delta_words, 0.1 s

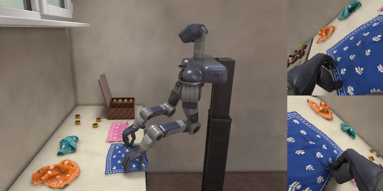R -98 728 1281, -1 100 0, -100 -1 -8, 0, tips 16 32 123, 21 45 124, 4 44 124, -12 47 122, -27 49 109. L -56 727 1036, -1 100 0, 99 1 14, 50, tips 15 -14 124, 21 -79 125, 4 -79 125, -12 -80 122, -28 -81 109. Base. Camera 1542, 0 29 96, 100 0 0

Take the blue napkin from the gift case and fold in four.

R down 2 tipaway 0t504536482i497481489m501492495r500500500l500500500 L down 3 tipaway 0 close 4t500496500i500503500m500503500r500503500l500503500 B500500500
